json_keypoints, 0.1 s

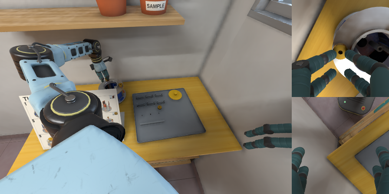R 401 -100 1161, 0 0 -100, -29 96 0, 112, tips 19 -66 131, 19 66 131, -19 66 131, -19 -66 131. L 273 694 956, 1 0 -100, -3 -100 0, 12, tips 19 14 131, 19 -14 130, -19 -14 131, -19 15 131. Base. Head 49 50. Camera 100 58 1466, 42 49 -76, 76 -65 0
{"right": {"points": [400.7, -100.0, 1281.1, 420.1, -163.0, 1161.2, 381.3, -37.1, 1161.1], "thumb": [18.6, -65.9, 131.2], "index": [18.6, 65.7, 131.2], "middle": [-18.6, 65.7, 131.2], "ring": [-18.6, -65.7, 131.2]}, "left": {"points": [271.9, 694.1, 1076.3, 272.5, 678.2, 956.3, 273.6, 710.2, 956.3], "thumb": [18.6, 14.4, 131.1], "index": [18.6, -13.9, 130.4], "middle": [-18.6, -14.5, 131.0], "ring": [-18.6, 14.5, 130.9]}, "base": [0.0, 0.0, 0.000], "head": [0.863, 0.871]}

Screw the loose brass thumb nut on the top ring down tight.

{"right": {"points": [402.2, -98.1, 1280.8, 421.5, -161.2, 1160.9, 382.7, -35.4, 1160.8]}, "left": {"points": [274.3, 701.0, 1078.2, 269.6, 683.3, 958.3, 279.5, 716.7, 958.1], "thumb": [17.8, 15.4, 131.2], "index": [18.6, -15.8, 132.3], "middle": [-18.6, -14.2, 131.2], "ring": [-18.6, 14.1, 131.0]}, "base": [0.1, 0.0, 0.000], "head": [0.860, 0.870]}
